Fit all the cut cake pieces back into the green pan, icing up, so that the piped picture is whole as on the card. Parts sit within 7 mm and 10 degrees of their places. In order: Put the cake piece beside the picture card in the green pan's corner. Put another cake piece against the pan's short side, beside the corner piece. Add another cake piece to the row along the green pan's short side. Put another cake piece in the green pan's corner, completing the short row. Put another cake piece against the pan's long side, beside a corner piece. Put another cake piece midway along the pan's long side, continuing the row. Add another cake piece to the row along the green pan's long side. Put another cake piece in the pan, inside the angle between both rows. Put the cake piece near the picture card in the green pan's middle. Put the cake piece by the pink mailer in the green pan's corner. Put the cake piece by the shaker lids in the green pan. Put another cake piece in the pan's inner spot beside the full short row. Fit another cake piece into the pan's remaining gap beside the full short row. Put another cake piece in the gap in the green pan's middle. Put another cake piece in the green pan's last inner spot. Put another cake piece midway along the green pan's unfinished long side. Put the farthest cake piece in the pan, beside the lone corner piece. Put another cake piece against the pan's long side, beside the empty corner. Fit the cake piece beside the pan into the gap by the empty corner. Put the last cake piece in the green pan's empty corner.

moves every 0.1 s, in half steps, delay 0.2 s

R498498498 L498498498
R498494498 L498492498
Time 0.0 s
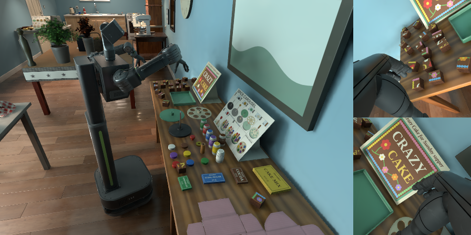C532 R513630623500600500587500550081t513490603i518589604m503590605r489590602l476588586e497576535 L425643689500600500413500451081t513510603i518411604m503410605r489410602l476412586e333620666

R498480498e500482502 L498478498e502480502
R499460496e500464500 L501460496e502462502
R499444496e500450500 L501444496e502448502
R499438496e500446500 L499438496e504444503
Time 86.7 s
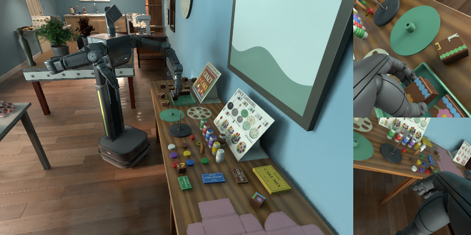C532 R400632552500600500587500450081t513490603i518589604m503590605r489590602l476588586e306605568 L506682634496597525486475596031t513483604i520440605m506440605r491465548l482465543e479608710

L495544505
L490532508
L490518508
L495510505t502492499m499504499r500499499
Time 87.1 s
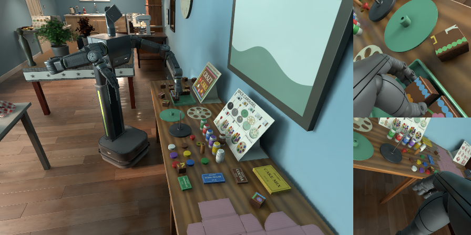C532 R400632552500600500587500450081t513490603i518589604m503590605r489590602l476588586e306605568 L505690634496597525486475596031t513483604i520440605m506440605r491465548l482465543e477613708

hold
hold
hold
hold
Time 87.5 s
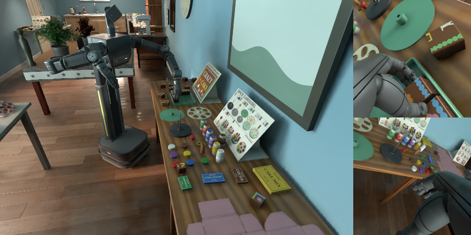C532 R399632552500600500587500450081t513490603i518589604m503590605r489590602l476588586e306605568 L505692634496597525486475596031t513483604i520440605m505440605r491464547l482465543e477614708

hold
Lt501494499i500502500m500503500
L498498501t500498500i500501500m500501500
L498494500t500501500i500499500m500499500
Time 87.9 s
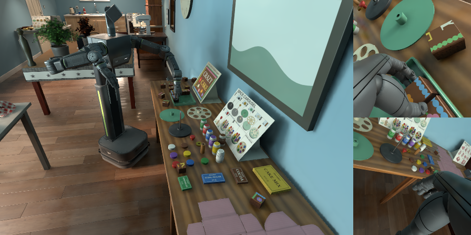C532 R400632552500600500587500450081t513490603i518589604m503590605r489590602l476588586e306605568 L505692634496597525486475596031t513483604i520440605m505440605r491464547l482465543e477614708

L498486500t500502500i500499500
L499472504t500502500i500498500m500498500
L498456510500502500500t500503500i500497500m500497500e507470514
L490436526500512500500t500506500i500493500m500492500r500500501l500500501e512460536
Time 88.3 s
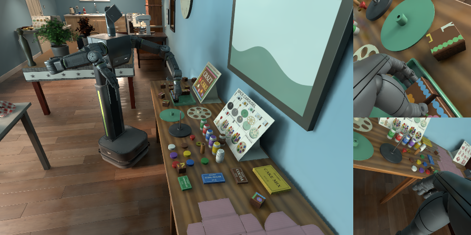C532 R400632552500600500587500450081t513490603i518589604m503590605r489590602l476588586e306605568 L505690634496597525486475596034t513485604i520438605m505439605r491464547l482465543e477613709

L480424549500524500500t500511500i500488500m500487500r500502505l500501504e512454562
L465436580500544500500t500510500i500489500m500488500r500501504e510462589
L454458608500560500500i500492500l500501502e504472606
L445482629500572500500r500500502l500500501
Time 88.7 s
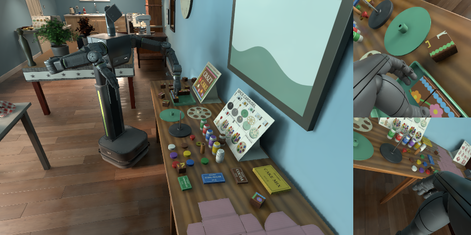C532 R400632552500600500587500450081t513490603i518589604m503590605r489590602l476588586e305604568 L502679641500597525498475597055t513494604i520427605m505427605r491466551l482466546e480605718

L440494640500578502500l500500501
L439498646501582502500l500500502
L437500647501584502500r500500502
L437500645502584500500e463492604
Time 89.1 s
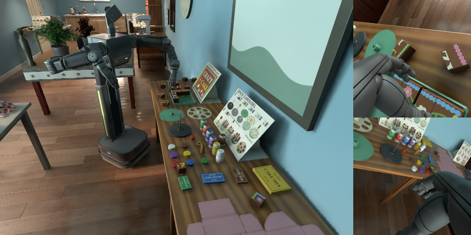C532 R400631552500600500587500450081t513490603i518589604m503590605r489590602l476588586e306605568 L491677667513597521545475586061t513497604i520424605m505424605r491466553l481467548e477604740

L437502645502584500500r500500502l501500501e459486597
L437510645503582503500
L439522646503582503500
L443536639501578502500r500501501l500500501
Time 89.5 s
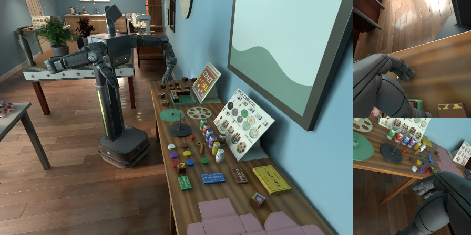C532 R400631552500600500587500450081t513490603i518589604m503590605r489590602l476588586e306604568 L482677688521597514577474558061t513497604i520424605m505424605r491466555l482467549e470602758

L448544625502570500500
L459542597502554500500
L470536565502536500500
L484522535501520502500l501501500
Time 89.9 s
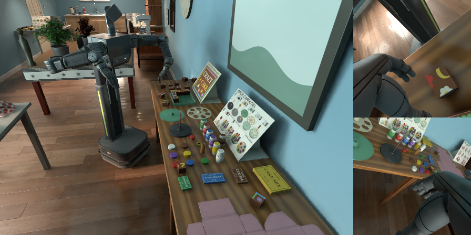C532 R400631553500600500587500450081t513490603i518589604m503590605r489590602l476588586e306604568 L474684709525597504594474522061t513497604i520424605m505424605r491466556l482467550e461602770

hold
L497502505
hold
hold
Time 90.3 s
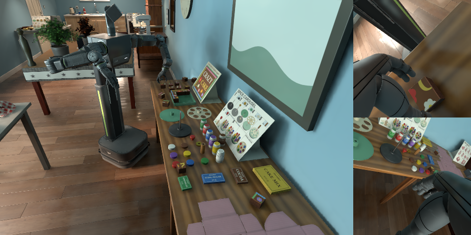C532 R400632552500600500587500450081t513490603i518589604m503590605r489590602l476588586e306604568 L472686714525597503596475513061t513497604i520424605m505424605r491467556l482468550e460603772

L500518502
L500536500502498499500
L500546500
L498540500
L498524501
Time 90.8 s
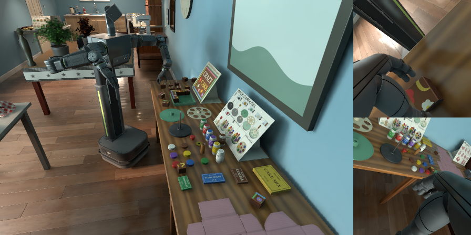C532 R400631553500600500587500450081t513490603i518589604m503590605r489590602l476588586e306604568 L472690714525597504596475513061t513497604i520424605m505424605r491467556l482468550e462604770

hold
L498502501
hold
hold
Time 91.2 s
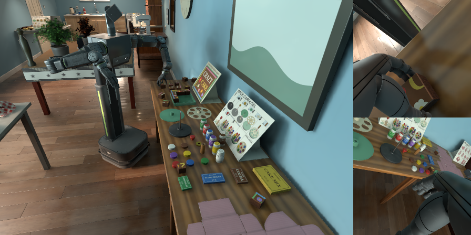C532 R400631553500600500587500450081t513490603i518589604m503590605r489590602l476588586e306604568 L472695714525597504596474514061t513497604i520424605m505424605r491467556l482468550e462606769

hold
hold
L498498500
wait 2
L500500500t500494500i500506500m500505500
hold
Li500506500m500505500
Lt500495500i500505500m500505500
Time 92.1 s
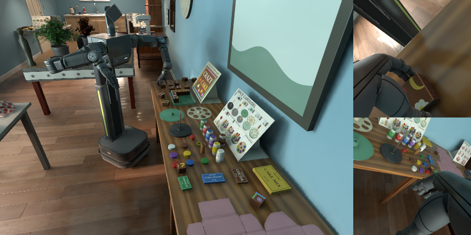C532 R400631552500600500587500450081t513490603i518589604m503590605r489590602l476588586e306604568 L472695713525597504596474514053t513494604i520428605m505427605r491467556l482468550e462606769

Lt500495500i500505500m500505500
Li500505500m501505500
Lt500499500i500501500m501500500
Lt500494500i499502500m500502500r500499499l500500499
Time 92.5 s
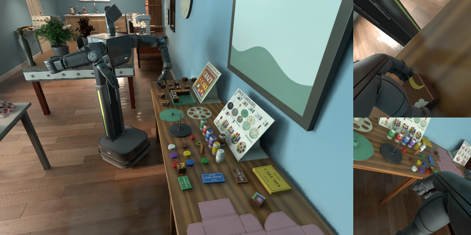C532 R400631553500600500587500450081t513490603i518589604m503590605r489590602l476588586e306604568 L472695713525597504596475514046t513491604i520432605m505432605r491467556l482468550e462606769

Lt500490499i499503500m500503499r500500497l500500498
hold
L498486501t501491499i500505500m500505499l501500498
L498466501i500506499r500500498l501499498
L500434500500498500500m500506499r500500498
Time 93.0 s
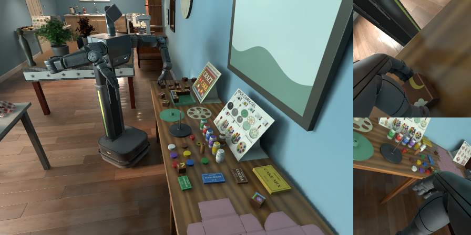C532 R400631552500600500587500450081t513490603i518589604m503590605r489590602l476588586e306604568 L472695713525597504596475514044t513488604i520432605m505432605r492467553l482467548e462606769

L501406496500494500500r500500498l500500498
L507398489500484500500
L513408478500468500500m499503499r500500498l500500498
L522434468500450500500
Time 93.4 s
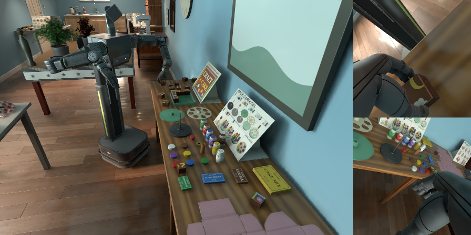C532 R400631553500600500587500450081t513490603i518589604m503590605r489590602l476588586e306604568 L472683713525597504595474516042t513488604i520434605m506434605r492467551l482467546e459601773

L530462460500434502500e511490490
L536484453500426502500r500499498l500499499e516492485
L536494451500422500500t500492500i500505500m500504500
L537498449500420500500
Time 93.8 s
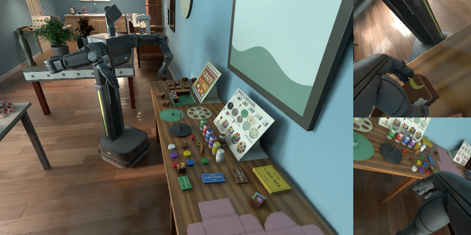C532 R400632552500600500587500450081t513490603i518589604m503590605r489590602l476588586e306604568 L477672706521597513584475549041t513488604i520434605m505434605r492467549l482467544e460599772

L537500449500418500500
L536500451498418500500
L536500451498420500500
L536498451498420500500
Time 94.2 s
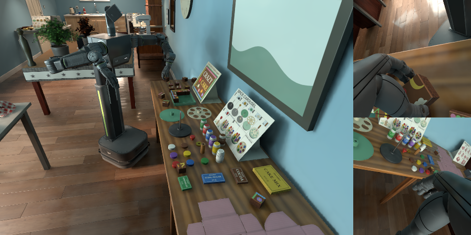C532 R400631553500600500587500450081t513490603i518589604m503590605r489590602l476588586e306604568 L482672699514597522556474579040t513487605i520434605m505434605r492466548l482466544e463600769

L537498449498420500500e521498472
L536498451499418498500
L538498451499418498500
L536498451499420498500
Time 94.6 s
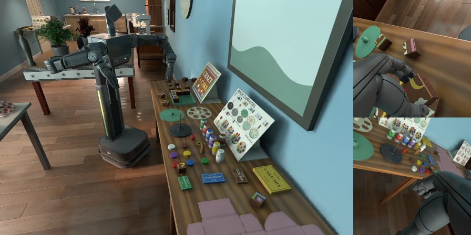C532 R400631553500600500587500450081t513490603i518589604m503590605r489590602l476588586e306605568 L489672690502597526513474596040t513487605i520435605m505434605r492466548l482466544e466600765

L536500451498420500500
L536500451500420500500
L536500453500418500500
L538498453500418498500
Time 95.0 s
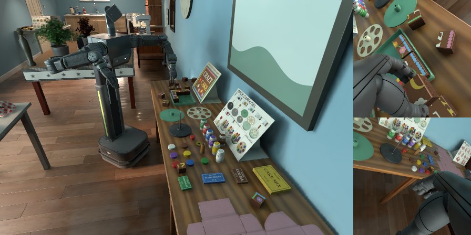C532 R400631552500600500587500450081t513490603i518589604m503590605r489590602l476588586e306605568 L496672681488597523461474588040t513487605i520435605m505434605r492466548l482466544e470600758

L536498453500420498500e525504446
L538498453500420498500e527500437
L536500453500420498500
L536504453500418498500
